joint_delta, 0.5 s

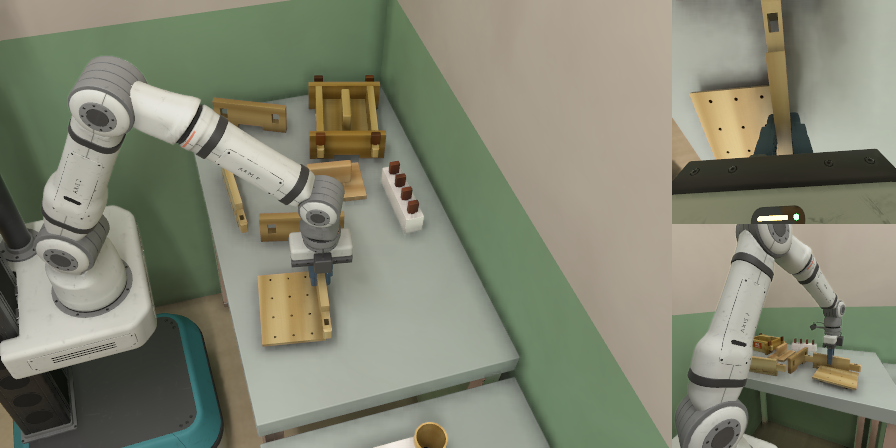R joints 27 18 106 1 56 74, 495 -215 52, 0 1 -100, 98 -19 0, 15. Torso joints 292. Base. Camera 250 -961 1152, 22 60 -77, 95 -31 3

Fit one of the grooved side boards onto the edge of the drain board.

R508471541500490492485 B500500500
